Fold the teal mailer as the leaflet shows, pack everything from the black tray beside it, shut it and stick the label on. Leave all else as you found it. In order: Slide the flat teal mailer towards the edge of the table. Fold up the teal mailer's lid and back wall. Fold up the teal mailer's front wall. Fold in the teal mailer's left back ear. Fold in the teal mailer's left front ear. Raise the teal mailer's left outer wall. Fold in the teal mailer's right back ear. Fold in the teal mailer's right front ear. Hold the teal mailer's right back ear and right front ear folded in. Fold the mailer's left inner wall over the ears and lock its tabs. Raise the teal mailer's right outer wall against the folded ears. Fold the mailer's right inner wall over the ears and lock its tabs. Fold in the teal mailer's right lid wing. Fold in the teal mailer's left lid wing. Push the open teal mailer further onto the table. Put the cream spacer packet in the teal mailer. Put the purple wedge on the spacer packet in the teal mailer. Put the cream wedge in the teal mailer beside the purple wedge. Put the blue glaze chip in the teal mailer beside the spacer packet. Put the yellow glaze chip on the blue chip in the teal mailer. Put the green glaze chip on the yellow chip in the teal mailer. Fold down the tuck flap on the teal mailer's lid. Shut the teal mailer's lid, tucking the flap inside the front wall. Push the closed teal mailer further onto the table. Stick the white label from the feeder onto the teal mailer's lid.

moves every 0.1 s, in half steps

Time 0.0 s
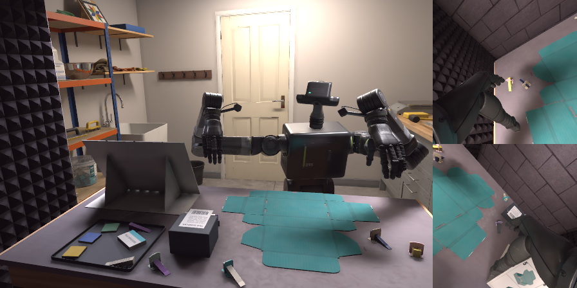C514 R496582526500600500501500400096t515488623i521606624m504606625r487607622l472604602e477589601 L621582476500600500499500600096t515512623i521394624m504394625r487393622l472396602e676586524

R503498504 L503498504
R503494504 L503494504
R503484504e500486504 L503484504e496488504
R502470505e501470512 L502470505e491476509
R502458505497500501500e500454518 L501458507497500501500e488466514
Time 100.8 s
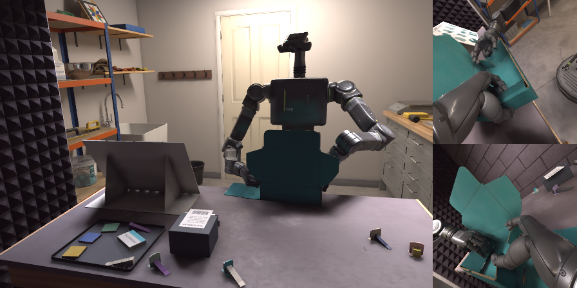C514 R549612545593513464466487407079t523509623i521606624m508600626r490541566l479539559e515610662 L593621530500600500595500470044t515481624i521423625m504420625r487424621l473422610e671581570

L506514496m500503500r500501500l500504500
L506514496i500505500m500503500r500502500
L508512497t500497500i500504500m500502500r500501500l500502500
L509508496t500497500i500504500m500502500l500502500
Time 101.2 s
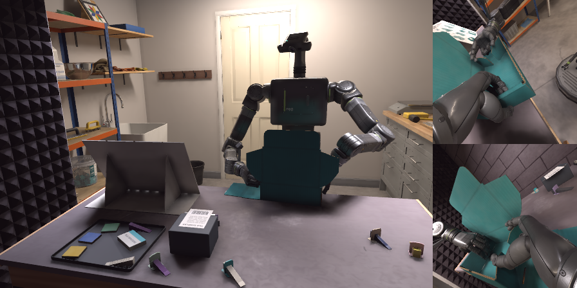C514 R549612545593513464466487407079t523509623i521606624m508600626r490541566l479539559e515610662 L594623530500600500595500470038t515478624i521427625m504423625r488426621l473426610e672581571

L507502495t500496500m500502500r500501500l500502500
L507500495t500496500m500502500l500503500
L507500495i500504500m500502500
L509500496t500497500m500503500l500502500
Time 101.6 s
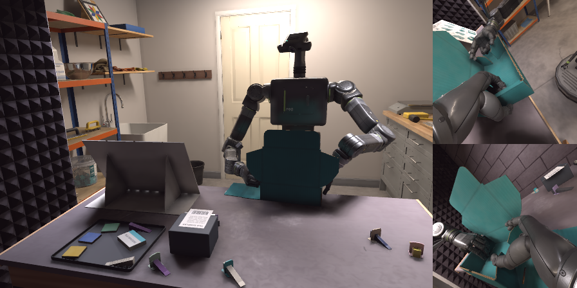C514 R549612545593513464466487407079t523509623i521606624m508600626r490541566l479539559e515610662 L595623530500600500595500470032t515473624i521427625m504426625r488426621l472429610e672581571

Lt500497500i500505500l500502500
Lt500496499i500506499m500503499r500501500l500502500
R501500498500500500500 L501500498t500495499i500508499m500504499l500503500
Lt500494498i500509498m500505499
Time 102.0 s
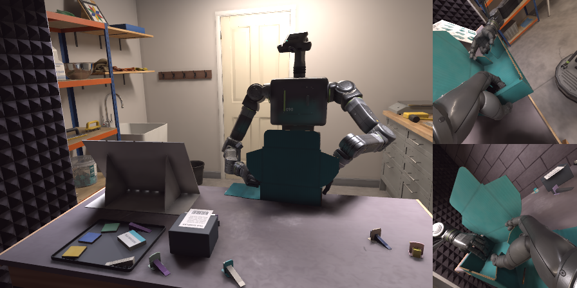C514 R549611545592514464466486407079t522509623i521606624m506599627r490541566l479539559e516610662 L596623529500600500595500470026t516469623i521429626m504427625r488427621l472431610e673581571

Lr500501500
Rm501513497 Lt500493498i500508498m500504499r500501500
Rm503517496 Lt501492498i500508498r500502500
Rm504517496 Lt501491497i500509498m500504499
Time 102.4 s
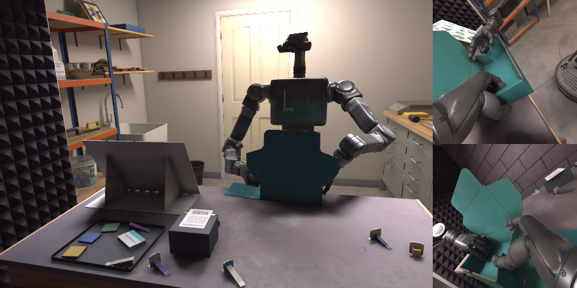C514 R549611545592513464466486407083t521508623i521606624m505606625r490541566l479539559e516610662 L596624529500600500595500470024t516468623i521430625m504429625r488428621l472433610e673581571

Rm503514495 Lt501490497r500502500l500501500
R501508503503500499500m499505498 Lt501489497i499510498
R504522506507498499500m497496501 L504498502t501488497m500505499r500502500
R504534509510498498500 L506498501t501487496i499511498
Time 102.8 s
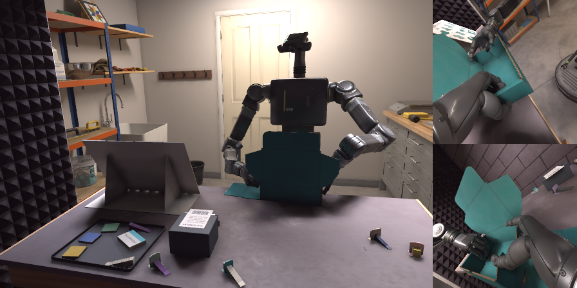C514 R549612545593513465466489407087t522509623i521606624m508616622r490541566l479539559e515609662 L596624529500600500595500470023t516468623i521431625m504429625r488429622l472433610e673581571

R505534507 L509498500t501485495i500512497m500506499r500503499l500501500
L510498498t501484495i500514497m500507499l500503499
Li500515496m500508498
Lt502483494i500516496l501503499
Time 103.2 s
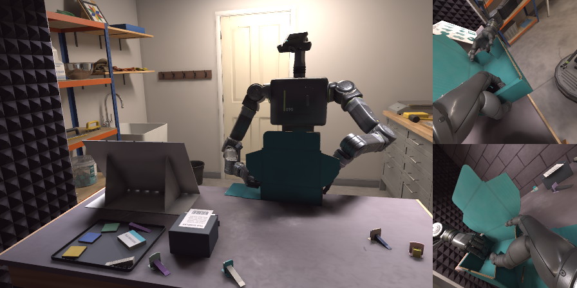C514 R549613545593513465466489406085t526510623i522606624m513615622r490541566l479539559e515609662 L596623530500600500595500470021t516466623i521431626m504430625r487430621l472434609e673581571

Lt502482493i500517495m501509497l501502500
Lt502481493r500502500
hold
L501498498501500503500t501481492i499516495m500507498r500502500l500502500
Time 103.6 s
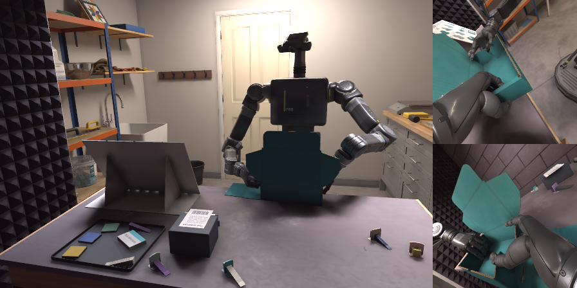C514 R549613545593514465467489406085t526510623i522606624m513615622r490541566l479539559e515609662 L597624529500600500595500470014t516463622i521435625m504433624r487432621l473435609e674581571

L501498498503500508500t501480491i499516495m500507498r500503500
L503496499505500516500
L503496499506500519500t502479490i499515495m500506498r500503500l500502500
L500496500507500521500t502479491m500505499r500503499
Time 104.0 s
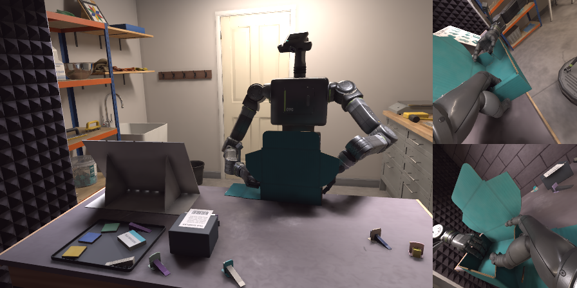C514 R549613545593514465466489406085t526510623i522606624m513615622r490541566l479539559e515609662 L598623529492600503595508470005t516459621i521440624m504438623r487435621l473436609e675583573

L500496500505500521500t503479490i499514495
L498496499506500519500t503477489i499515495m500506498r500503500l500503499
L498496499t503476488i499516494m500507497
Lt503475487i500517493m500508497l501504499
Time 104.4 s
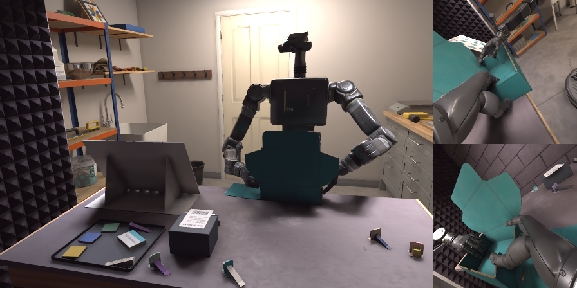C514 R549613545593514465466489406085t526510623i522606624m513615622r490541566l479539559e515609662 L598623529481598506593520470004t516459621i520441625m504439624r487437621l472436609e676585574

Lt504473486i500517493r501503499l501503499
Lr501504499
Lt504472485i498518493
Lt504471484i499518492m501508496
hold
L498496499502498510500t503474487i500516493m501507497r500503499l500502500
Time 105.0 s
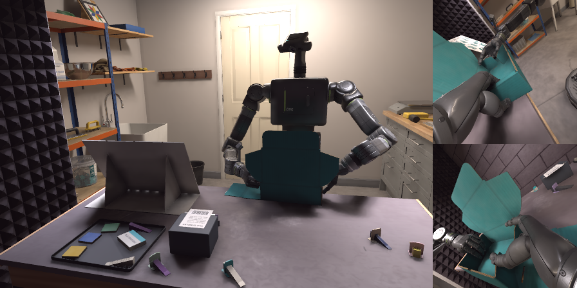C514 R549613545593514465466489406085t526510623i522606624m513615622r490541566l479539559e515609662 L598623529481598506593520470003t516459621i521441625m504440624r488439621l473436609e676585574

L502496501505498521500t502480491i498513495m500505497
L504498502510498530500t501484494i498510496m500504498r500502499
L504498502510498534500t501487495i499508497m500503498
L502502501508498529500t501488496i500506498m500501499r499500500l501502500
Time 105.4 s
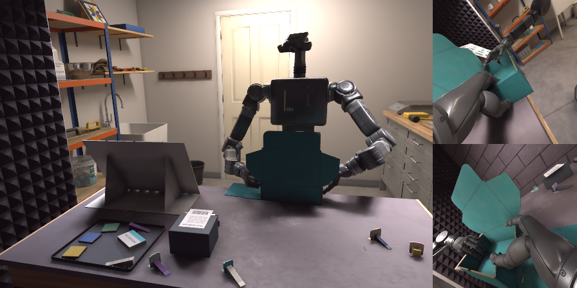C514 R549613545593514465467489406085t526510623i522606624m513615622r490541566l479539559e515609662 L598623530466593511589536471006t516463623i521442624m505441623r488439621l473435609e677588577

R504526506 L502512501505498516500t501488496i500503499r500499500
L503520499t501487496i500502500m500499501r500500501
L503528499t500488496l500502500
L502532501i500503499l500502500
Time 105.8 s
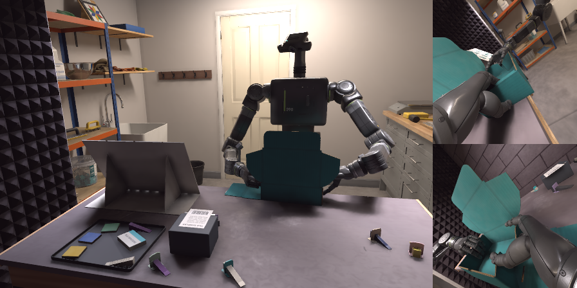C514 R549613545593514465467489406084t526511623i522605624m513615622r490541566l479539559e515609662 L597623530461591512587541471009t516464623i521440625m504440624r488439621l473433609e676589578

Lt501488496i500507498r500501500l500502500
L502530501r500502499l500502500
Lt500490497l500502500
hold
Lr500501500l500502500
hold
L502528501t500493498i500505499l500501500
L502524501t500498500i500501500r500501500
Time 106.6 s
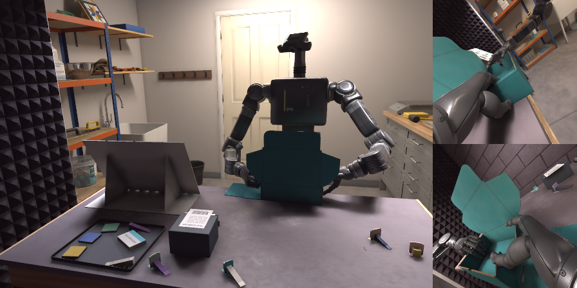C514 R549613545593514465467489406084t526512623i522605624m513615622r490541566l479539559e515610661 L598624530461591511587541471009t516464623i521440625m505440624r488440622l472430609e676589578

L502518501t500501500i500499500m500499500r500499500l500499500
L502514501t500501500i500499500m500498500r500498500l500499500
L502508501t500501500i500499500m500497500r500497500l500498500
L502502501t500502500i500498500m500497500r500497500l500498500
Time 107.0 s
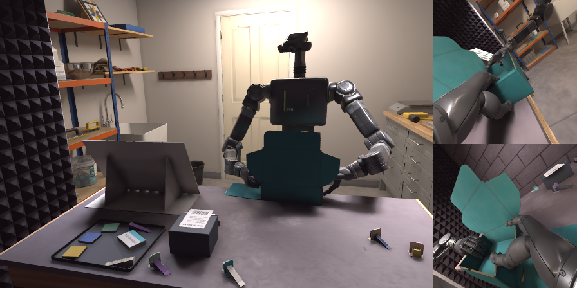C514 R549613545593514465467489406084t526511623i522605624m513615622r490541566l479539559e515610662 L597624530460591512586542472014t516466623i521437625m504438624r488438622l473428609e676590578

L502498501t500507501i500494500m500493501r500492500l500495500
Lt500512501i500490500m500491501r500490500l500493500
L501494498500500500500i499490500l500493500
L498474499499500493500t499506500i500495500l500498500
